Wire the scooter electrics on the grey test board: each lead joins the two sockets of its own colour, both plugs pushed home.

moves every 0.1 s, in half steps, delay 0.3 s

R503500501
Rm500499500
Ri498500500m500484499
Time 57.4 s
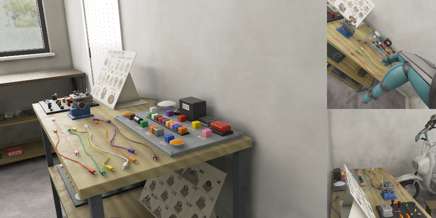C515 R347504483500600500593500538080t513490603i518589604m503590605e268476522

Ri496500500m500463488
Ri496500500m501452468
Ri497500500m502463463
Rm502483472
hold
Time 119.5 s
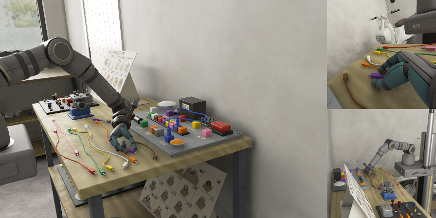C515 R470593474560550437428500431012t514522604i513557605m505536562e418515490

Rt500513496i501489497m500500497
Rt500513496i501488496
Ri501492498m500500497
Rt499503500i500498500m500500497
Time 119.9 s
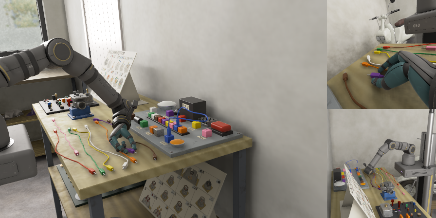C515 R470593474560550437428500431003t514528603i514552604m505536560e418516490

Rt499499501i500501501
Rm500500497
Rt499501500i500499500
Rt499503499i500497499m500500498
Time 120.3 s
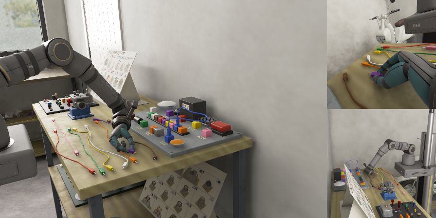C515 R470593474560550437428500431000t514530603i514550604m505536557e418516490

R502498499t500505498i501495498m500501498
R502492499t500506498i501494498
R498482501502502499500t500504499i501496499
R495466504506504498500t500501500i500499500
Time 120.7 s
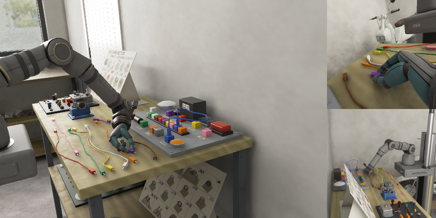C515 R470593474560550437428500431000t514530603i514550604m505537554e418515490

R493454509512510498500
R492446513520518495500m500500501
R491444518527526493500t500502500
R490444520531528491500
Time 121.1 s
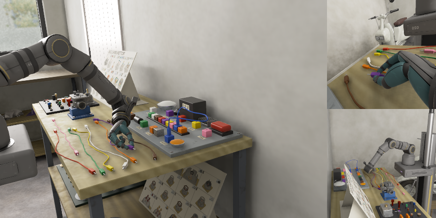C515 R470588475559552438426503433001t514530603i514550604m505537553e417510488

R490446525533530491500
R490448527533530491500t500503499i500497499
R492450530532530489500
R493450534530530489500
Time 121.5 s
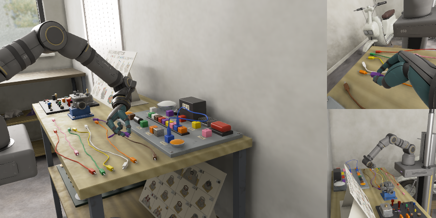C515 R467578479551561439416518448001t514530604i514550604m505537554e416500483

R494452536531530491500
R497454539533530491500
R501456538533528491500
R502460542533528491500i500497500
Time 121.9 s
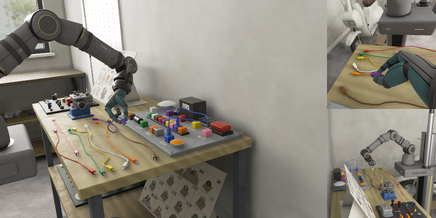C515 R465568486544570443410533471001t514530603i513550604m505537554e415494478

R504462543533528491500
R509464545533530491500
R512468547533530491500
R516472547533530491500t500503500i500496499
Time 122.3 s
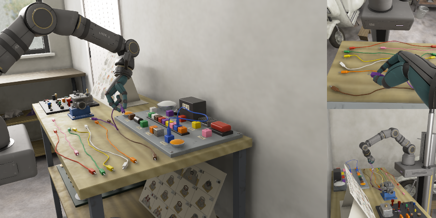C515 R465561494538579452409542496001t514530603i513550605m505537554e414489474

R519476548533528491500
R523480547533528491500
R527484548533530491500t501505499i501495499
R533488546533530491500
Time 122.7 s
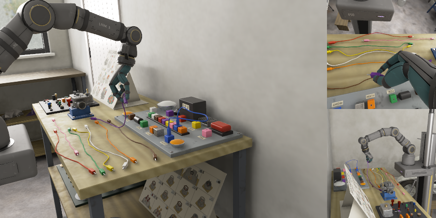C515 R467556503535586462414545523001t513530604i513550605m505537554e414488472

R536494543533530491500t500505498i501494498
R537500540533528491500
R541504539532528489500t500506498i501493498
R544508535532528489500t501508498i501492498m500500499
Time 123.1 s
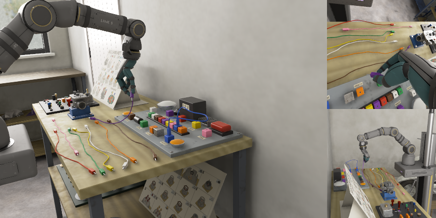C515 R473554513534590474423542548000t514531604i513550605m505537554e416489470

R547514530533530491500t501510497i501491497
R545518527533530491500t501511496i502490496
R546524522533528491500t501512496i502488495e507502491
R546526518532528489500
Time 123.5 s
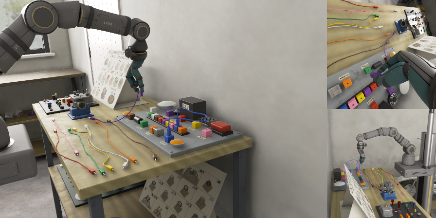C515 R481555520536592486437534570000t514531604i513549605m506537554e419490468

R547532513532528489500t501511496
R545534508532530489500
R542538506534528488500
R537542502532528489500
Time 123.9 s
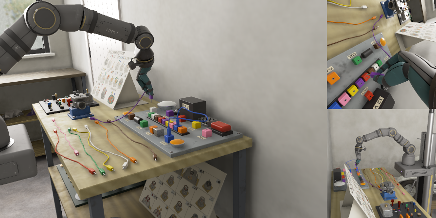C515 R490560525540592499454521586000t514531604i513549605m506537553e421490466

R531544498528524490500
R524542496521520495500
R516536497514512497500t501509497i502491497m500501499
R508526499t500506498i501494498
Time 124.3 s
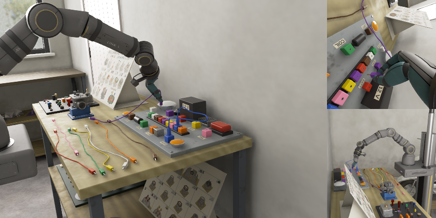C515 R497568526546588509471505596000t514531604i513549605m506537553e424492461

R502516499t500504499i501496499m500500501
hold
hold
hold
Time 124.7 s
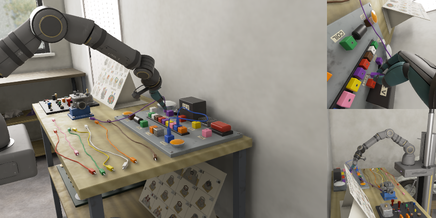C515 R499574526548587512477500597000t513531604i514550605m506538553e427494459

R499504498504500501500
R499508496509500501500
R498512494511500500500
R501512496511500500500
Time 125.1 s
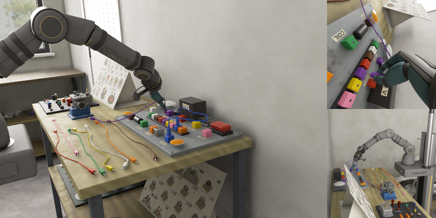C515 R499574526548587513477499597000t513531604i514550605m506538554e427494459

R502510499
R503508501
R501506504
R503504501
